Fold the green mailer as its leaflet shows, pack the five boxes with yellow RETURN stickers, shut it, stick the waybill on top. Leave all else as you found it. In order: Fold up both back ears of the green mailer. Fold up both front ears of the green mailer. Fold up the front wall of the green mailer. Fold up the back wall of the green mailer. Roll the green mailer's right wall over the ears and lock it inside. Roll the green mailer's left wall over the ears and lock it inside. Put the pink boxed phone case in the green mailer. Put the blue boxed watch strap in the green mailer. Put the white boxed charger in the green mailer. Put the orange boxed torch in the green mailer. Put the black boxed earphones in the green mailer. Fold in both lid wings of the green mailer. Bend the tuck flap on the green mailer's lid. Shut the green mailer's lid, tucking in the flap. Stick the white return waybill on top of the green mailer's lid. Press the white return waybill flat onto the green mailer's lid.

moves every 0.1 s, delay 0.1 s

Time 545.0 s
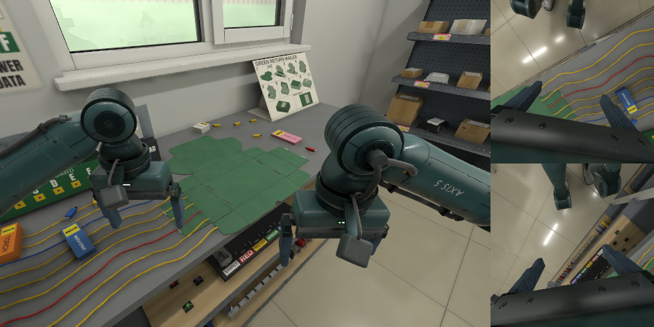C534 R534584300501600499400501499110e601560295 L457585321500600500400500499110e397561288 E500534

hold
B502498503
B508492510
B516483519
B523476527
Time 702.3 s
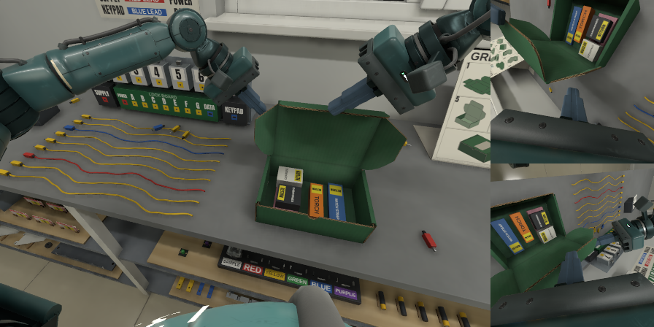C543 R540553336443575532425436517000e619512260 L512565364565575510424565508000e416537317 E515543

R502527507
R502520508
R499509496
R498501481
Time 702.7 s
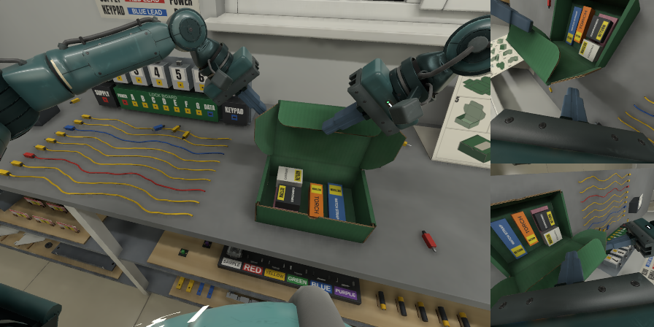C543 R541563338442575532425436517000e619517262 L513565364565575510424565508000e416537317 E515543

R509495474500501500500e513494477
R525494477500502500500e518498469
R540493483500503500500e520505466
R547494489e519511468
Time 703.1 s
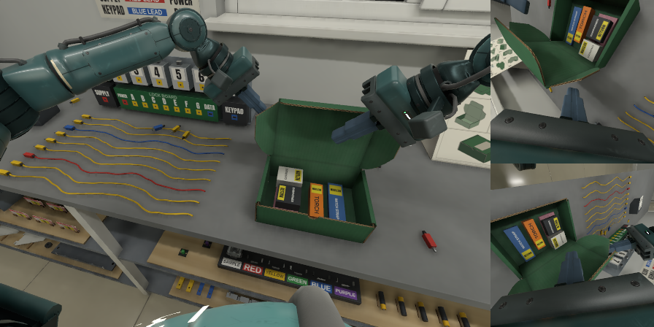C543 R545562329443575533425436518000e624515253 L513565364565575510424565508000e416537317 E515543

R550496496499502500500e515513474
R551498503499502500500e511512480
R551501509500502500500e507510487
R548503514500502500500
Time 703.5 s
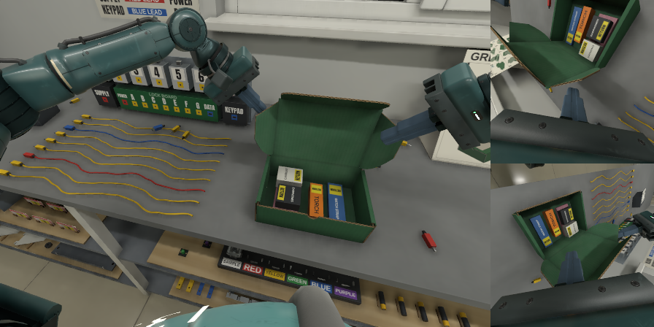C543 R565560327444575534426436521000e631520242 L513565364565575510424565508000e416537317 E515543

R543507523500503499500
R535511530500504499500
R514513531500504499500
R496513527500504500500
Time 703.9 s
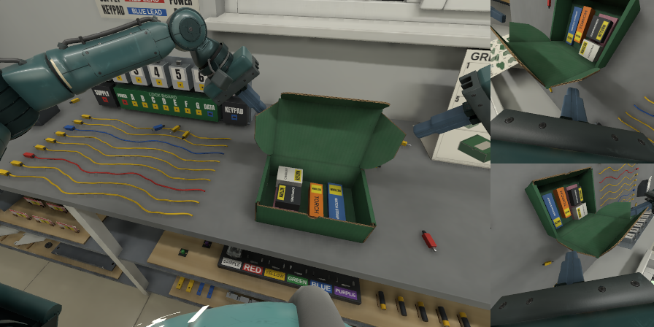C543 R583563336445575537427436523000e632524243 L513565364565575510424565508000e416537317 E515543

R486509518500504500500
R486505509
R491501503
hold
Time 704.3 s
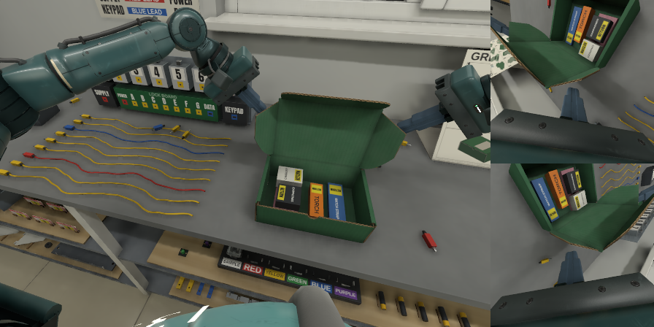C543 R580567344447575539428436527000e629524250 L513565364565575510424565508000e416537317 E515543

hold
hold
R494498503500501500500 L505499498501499501500
R489496507e495494507 L511498497501498501500
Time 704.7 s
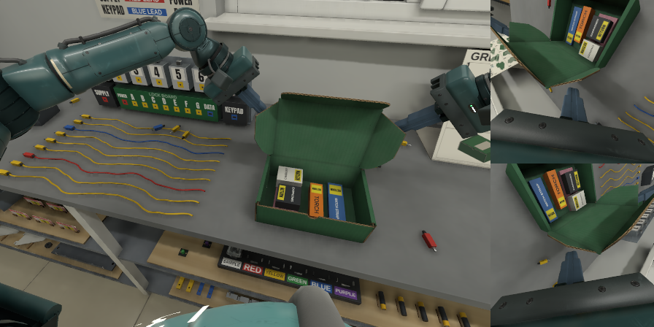C543 R579567344447575539428436527000e629524250 L513565364565575511424565508000e416537317 E515543

R487497505e495493507 L513498495
R488499502 L510499495
R487500500 L511499494
R486500501 L513500494
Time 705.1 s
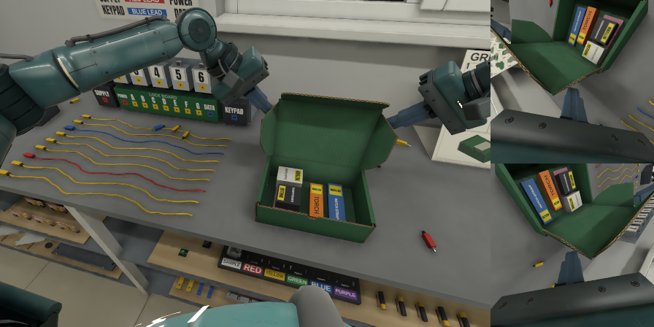C543 R574566346448576539428436528000e627522253 L517565362564576512423564507000e418536318 E515543

R489502501 L510502496
R493504501 L506503497
L505504497
hold
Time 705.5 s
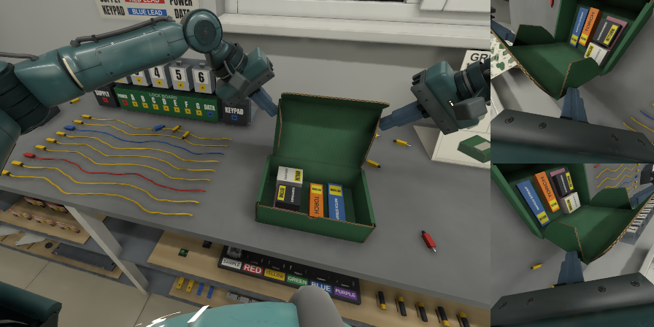C543 R572566346448576540428436528000e626521254 L519565362564576513423564507000e420536318 E515543

hold
hold
R495504495 L503504493e498499499
R493505489 L502505487e496496498
R491506482 L500506478e491499496
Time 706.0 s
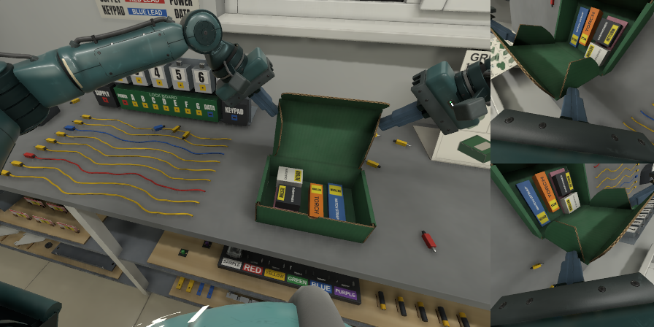C543 R572566346448575540429436528000e627521253 L519565361564575513424564507000e419536318 E515543

R490508476499499501500 L498508472e489502495
R488512471 L497512467e485503493
R487517467 L496517464
R487523467 L496522463
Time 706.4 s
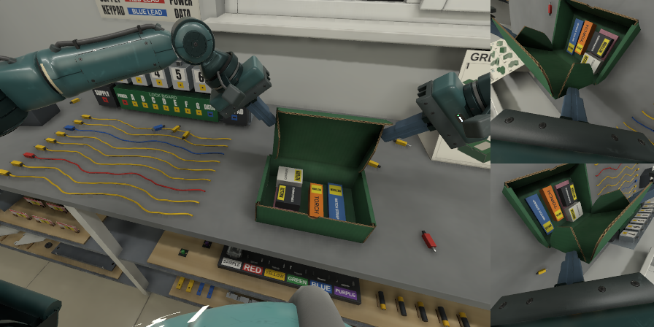C543 R570567336448575541429436528000e630522246 L517566352564575514424564507000e413535315 E515543

R488527468 L497526465
R489531473 L498530470
R490533477e504508490 L498532474
R491533482e502506495 L499532479
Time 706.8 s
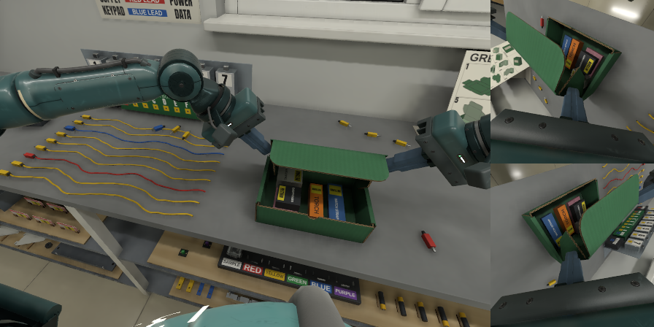C543 R567577323448575541429436528000e634525237 L514576339564576514423564507000e407539312 E515543

R493530486 L500529484
R495524490 L500523489
R496518494 L500517493
R499511495 L498511496
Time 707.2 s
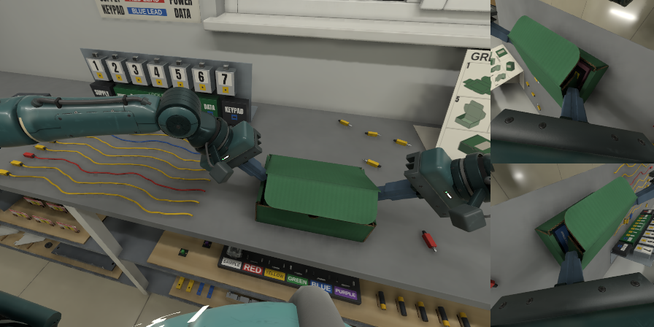C543 R565588317448575540429436528000e635528235 L513587332564576513423564507000e404543310 E515543

R502506495 L496505497e495498497
R506501496 L493500499
R509496496 L490496500
R513491497 L488491503
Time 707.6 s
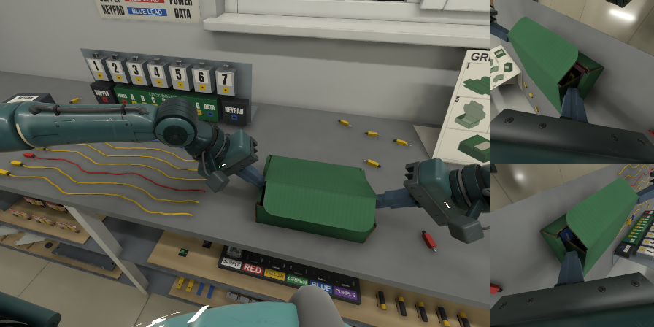C543 R566591315447575540429436528000e635529234 L511589331564576513423564507000e403543309 E515543

R514488499 L487488506
R510492500 L492491505
R504497500 L497497502
L500500501499500500500
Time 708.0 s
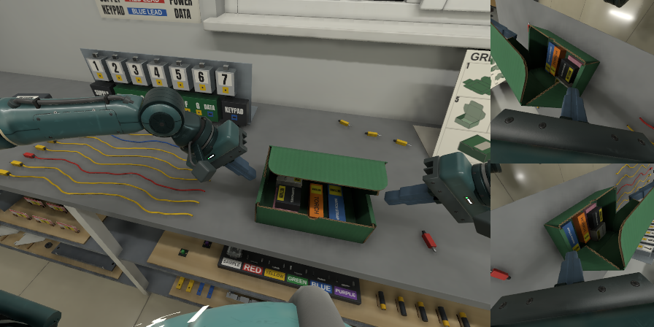C543 R570587315447575540429435528000e636530229 L506585333564575512424564507000e399542306 E515543

hold
L500501500
hold
hold
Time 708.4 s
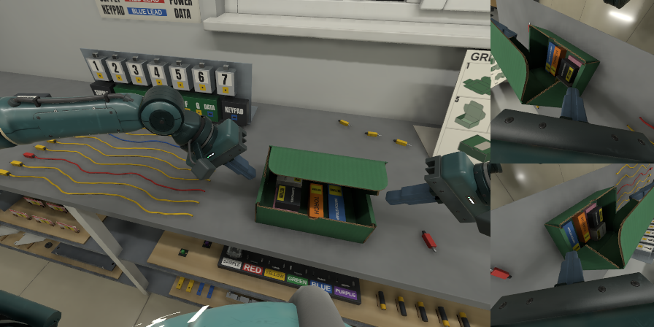C543 R571587315447575539429435528000e636530229 L506585333564576512424564507000e399542306 E515543

hold
L499501500
hold
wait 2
R498500497500499497500 L500495506500503501540
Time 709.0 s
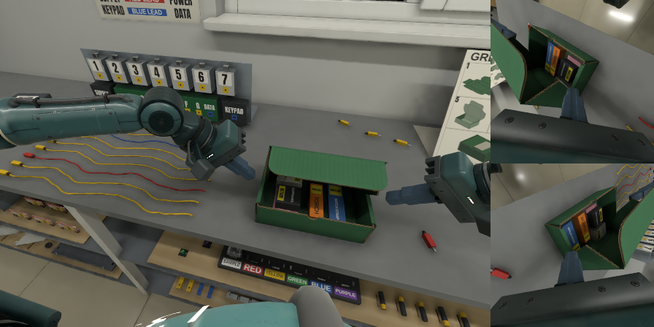C543 R571587315447575539429435528000e636530229 L506586333564576512424564507000e399542306 E515543

R495499493499499495500 L499490512499506503540
R493499490499499494500 L500488521499510504540
R493498490499499494500 L504489527499513505540
R489496489499499493500 L512490530498516507540
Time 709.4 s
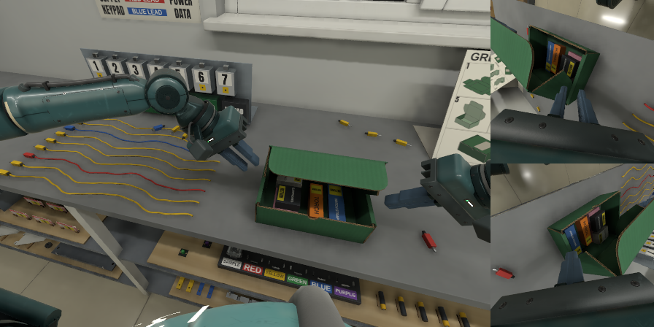C543 R569586312452579538424441527000e636529229 L506582339562578504422561514026e402541308 E515543

R484494488498498493500 L520490528498518508540
R481494488498498493500e495483511 L530492522499519507540
R480493489499498493500 L537494516500518507540e559491523
R478490490499499493500 L542496509500516507540e561491518
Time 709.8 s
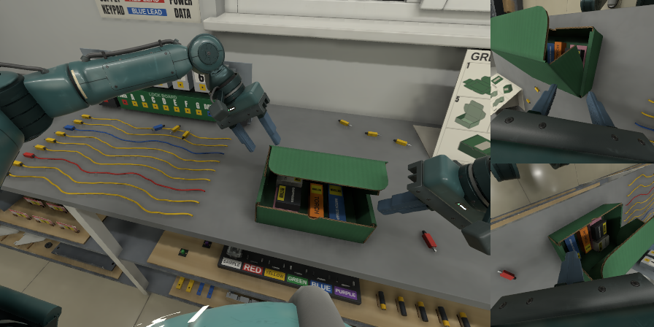C543 R562584307460585535418450527000e635524232 L516578349552584487422554533062e419539318 E515543

R476489492498499493500 L544498504501514506540e562492513
R474488493498498493500 L545502501501513505535e561493507
R473488494499498494500 L544504500501512505500e561496502
R474488495499499494500 L539505500502510505500
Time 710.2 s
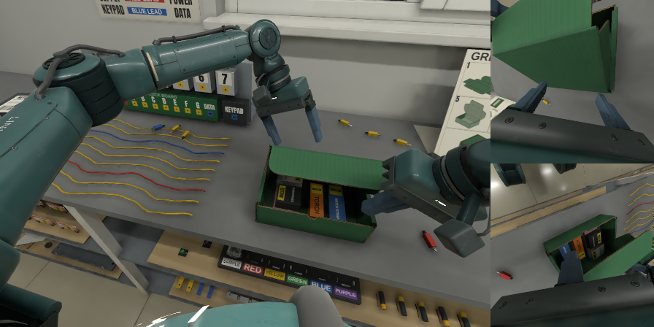C543 R552579303468589533412459526000e630515241 L534578351541588476427547549098e445535324 E515543

R474487496499498493500 L537506501502510504500
R476489496499498493500 L532508503502509504500
R479490497499498494500 L527509503501508503500
R480491496499499494500 L515516500501504502500
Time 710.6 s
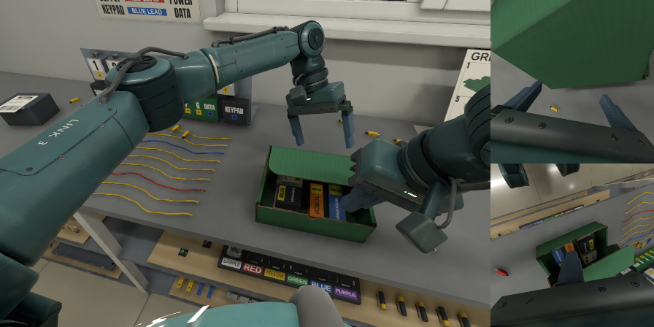C543 R543575301477592531408469524000e621505251 L549581351531591473432542560110e470535321 E515543

R481492497499499494500 L504523496
R485494498500499494500 L498522495
R489496498500498495500 L498516495
R492498497499498495500 L499510495
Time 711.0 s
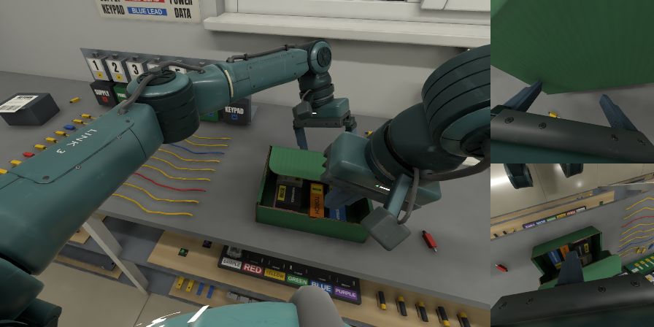C543 R536572300485594530405477523000e612498257 L551589350530591473433541562110e475539320 E515543

R493499498499499495500 L499508496
R495499499 L499506498
hold
hold
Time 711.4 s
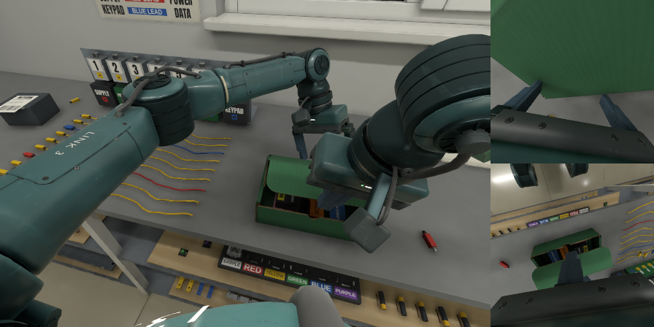C543 R533571300490595529404483522000e607495260 L551591348530591472433541562110e473541321 E515543

hold
R504509511
R507518521e500509510
R507521523
R505517518
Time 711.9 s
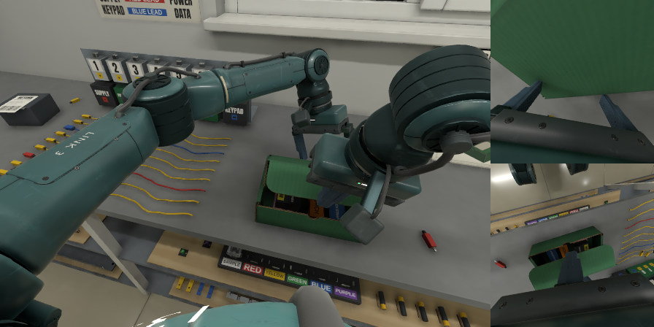C543 R535575304489595529404483522000e607497263 L551591348530591472433541562110e473541321 E515543

R505513516
R505511517
R504508518
R504506516 L499503500
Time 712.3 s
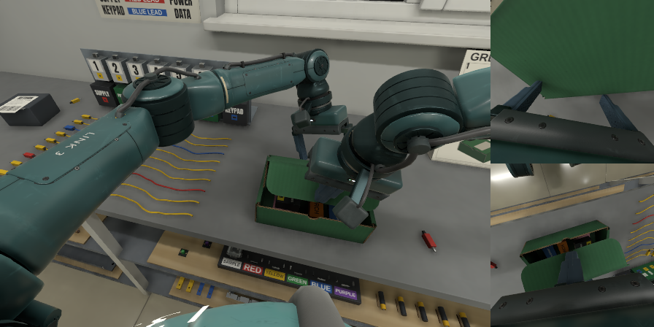C543 R537581311489595529404483522000e607501266 L551591349530591472433541562110e473541321 E515543

R503510510 L500506499
R502515504 L500510499
R500520499 L500512500
R499520497e496504506 L500513500
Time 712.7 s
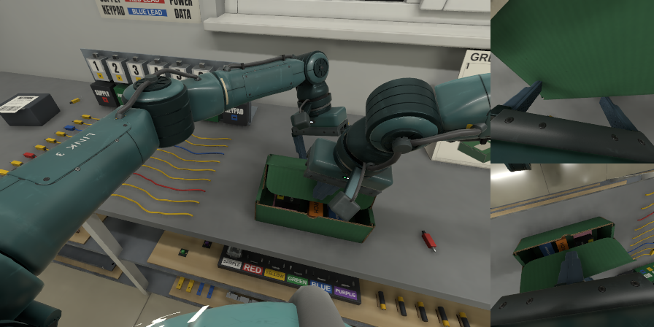C543 R537585315489595529404482522000e606504269 L551592349531591473433541562110e473542321 E515543

R499516496 L500513500
R499511495 L500512500500500501500
R498504492 L500511500e501500499
R498498489 L499512500
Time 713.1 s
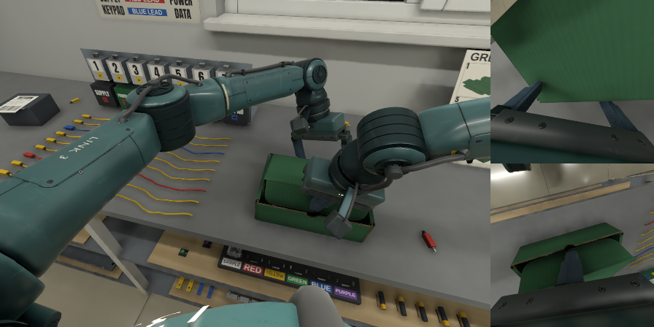C543 R537592313489595529404482522000e605506271 L551596349530591472433541562110e473544321 E515543

R496492483 L499511500
R495489477 L499511500
R494485477 L500511501
R495484481 L500510501
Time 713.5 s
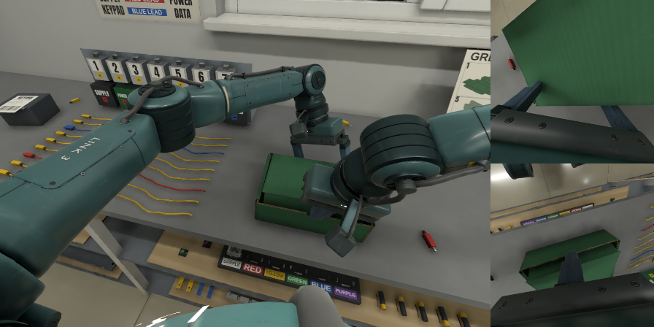C543 R536589306489595529404482522000e606503269 L551598348530591472434541562110e473544321 E515543

R497490489
hold
R500500500
hold
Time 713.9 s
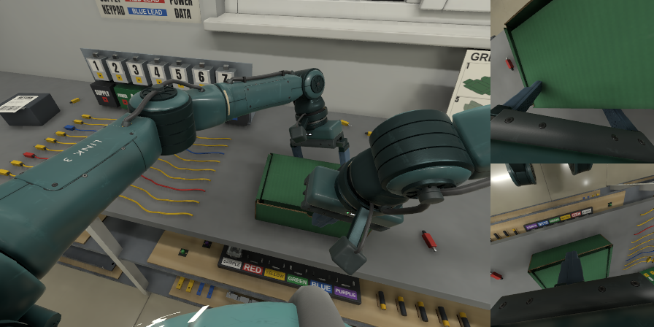C543 R534585301489595529404483522000e606500267 L551600348531591472434542562110e473545320 E515543

R502499501 L500503502
R509494504498500499500 L500498504
R518489507497500497500e508495488 L501492507
R529485510496501495500 L502482508
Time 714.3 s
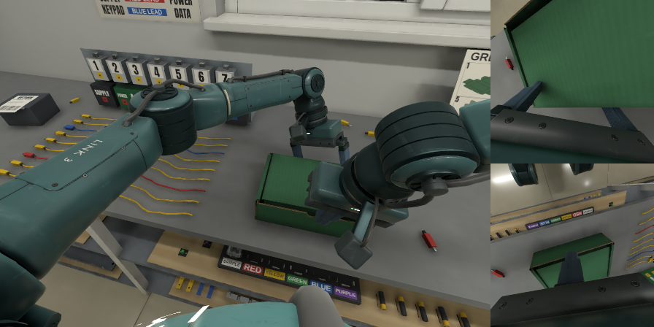C543 R537583302490596528404484522000e607500265 L551599349530591472433541562110e473545320 E515543

R537483512496501494500 L502474507
R542483514495501494500 L501469506
R541484513495501494500 L500468504
R535486511496501495500 L492479504
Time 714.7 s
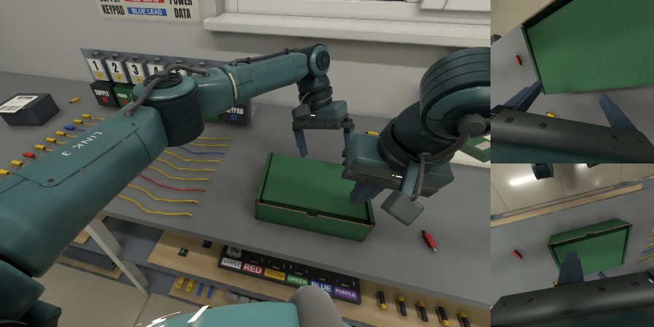C543 R552576307498598521403493524000e613500258 L551588352530591472433541562110e477540319 E515543

R528488509497501496500 L482492506
R521492508497501497500e502498494 L471500509
R515494506498501497500 L464501510e463499509
R508497503499500498500 L457501511e458498508
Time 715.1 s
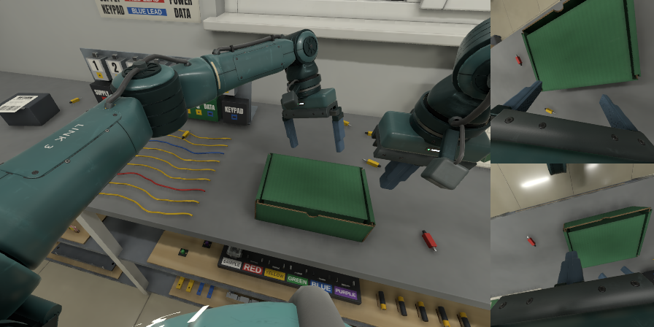C543 R563572310503599517403499525000e617501254 L543585354530592473433540562110e470538321 E515543

L454500511
L455501511
L460499510
L467499509
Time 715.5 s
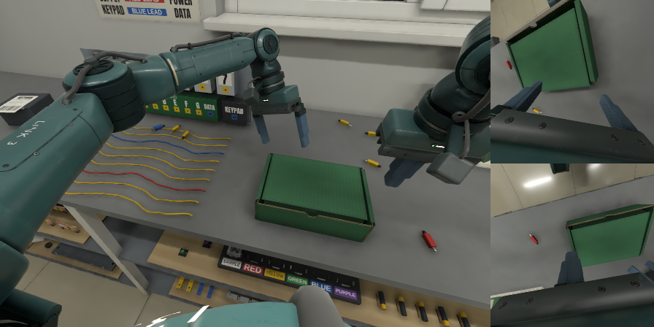C543 R564571311504599516403500525000e617500253 L524585359530591473433540562110e453538324 E515543

L474499507
L480500506
L486500504
L493501502
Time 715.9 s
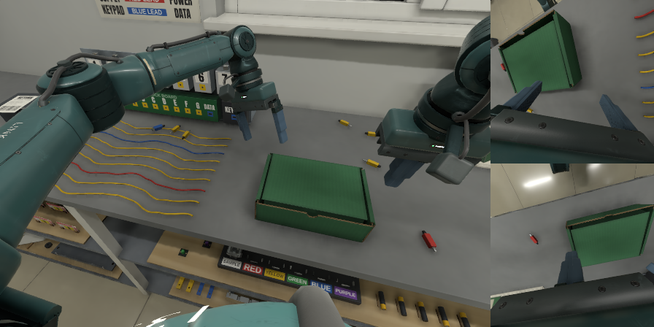C543 R564571311504599516403500525000e617500253 L514585362530591473433540562110e445538324 E515543

L498501501
hold
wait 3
L501499500
hold
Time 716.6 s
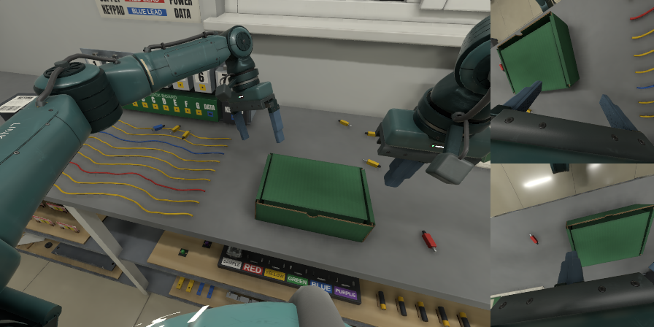C543 R564571311504599516403500525000e616500253 L513585362530591473433540562110e444538324 E515543

hold
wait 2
B500503500
B499506500
B498509500
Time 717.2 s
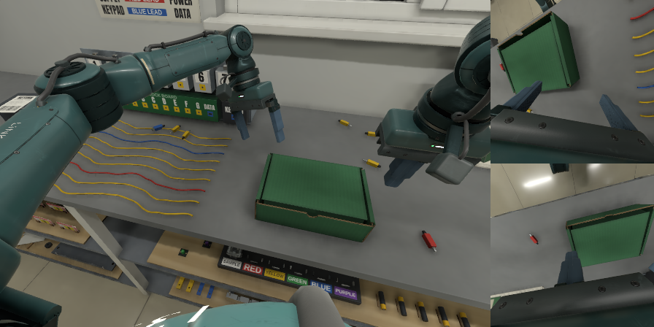C543 R564571311504599516403500525000e616500253 L513584362530592473433540562110e444538324 E515543

B498512501
B498515501
B497518501
B497520501
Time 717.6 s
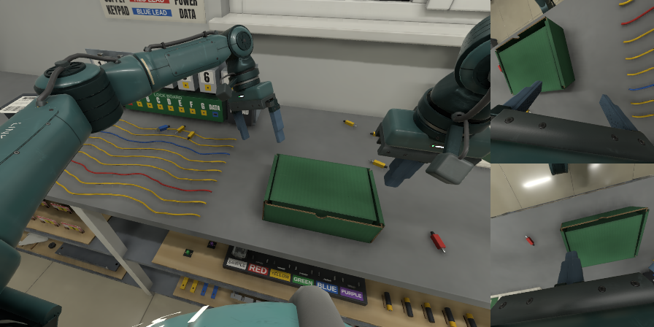C543 R564571311504599516403500525000e616500253 L513584362530592473433540562110e444538324 E515543

B496523501
B496525501
B496528501
B496530501
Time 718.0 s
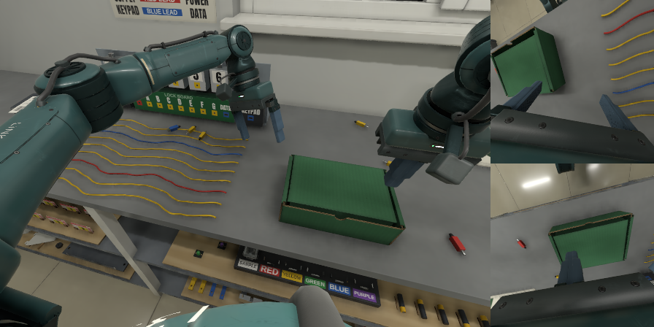C543 R564571311504599516403500525000e616500253 L513585362530591473433540562110e444538324 E515543

B495532501
B494534501
B494536501
B494537502
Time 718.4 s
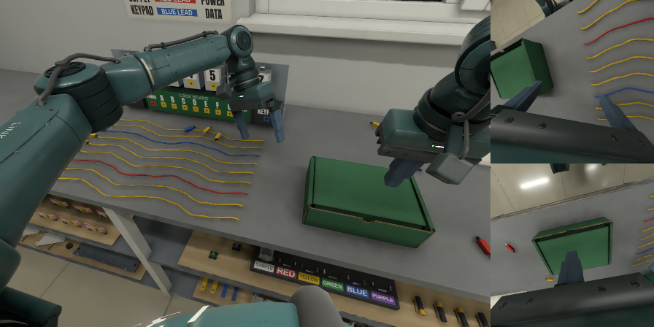C543 R564571311504599516403500525000e616500253 L513584362530591473433540562110e444538324 E515543

B494538502
B494539502
B494540501
B494540501
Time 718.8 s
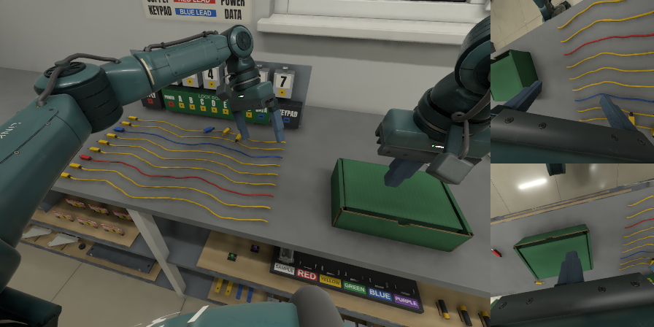C543 R564571311504599516403500525000e616500253 L513584362530591473433540562110e444538324 E515543

B493541502
B493541502
B493542502
B494541501
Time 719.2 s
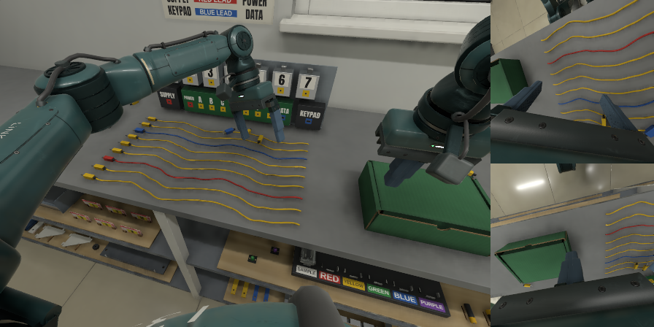C543 R564571311504599516403500525000e616500253 L513584362530591473433540562110e444538324 E515543

B494540501
B494539502
B494538502
B494537502
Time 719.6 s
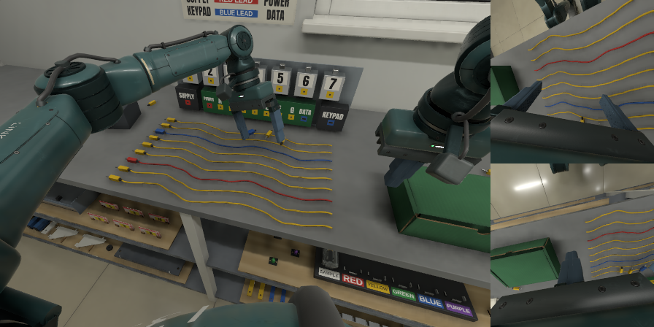C543 R564571311504599516403500525000e616500253 L513584362530591473433540562110e444538324 E515543

B494535501
B494534501
B495532501
B496530501
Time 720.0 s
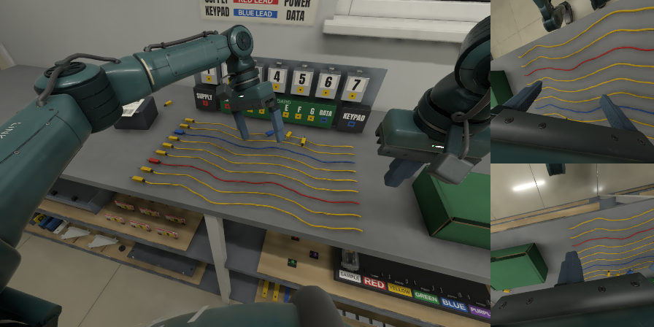C543 R564571311504599516403500525000e617500253 L513584362530591473433540562110e444538324 E515543

R500500500 B496528501
B496526501
B496524501
B497521501
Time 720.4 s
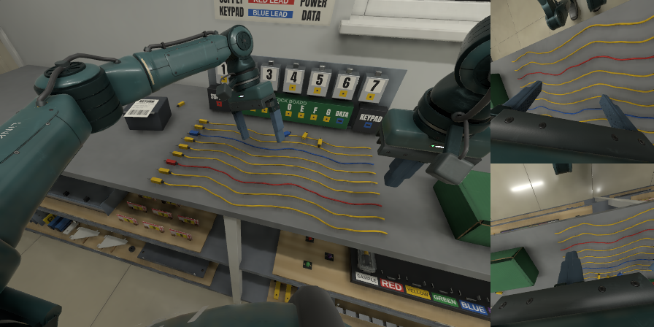C543 R564571311504599516403500525000e617500253 L513584362530591473433540562110e444538324 E515543

B497518501
B497514501
B498512501
B499509500
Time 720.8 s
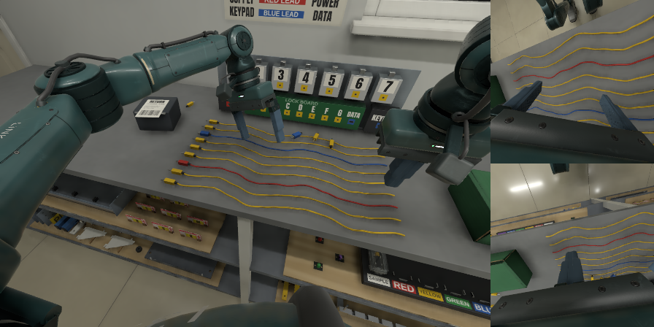C543 R564571311504599516403500525000e617500253 L513585362530591473433540562110e444538324 E515543

B499506500
hold
hold
hold
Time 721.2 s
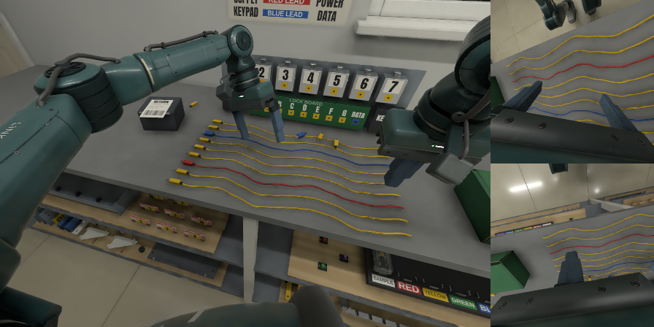C543 R564571311504599516403500525000e617500253 L513584362530591473433540562110e444538324 E515543

hold
hold
L492500498503502501460
L483500498506504501460
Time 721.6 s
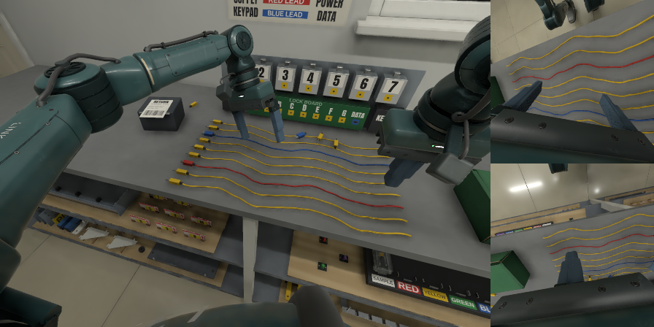C543 R564571311504599516403500525000e616500253 L513585362529592473433540562110e444538324 E515543

L475503506513504503460
L471507516520503505460
L467510523525504506460
L464509526527504506460
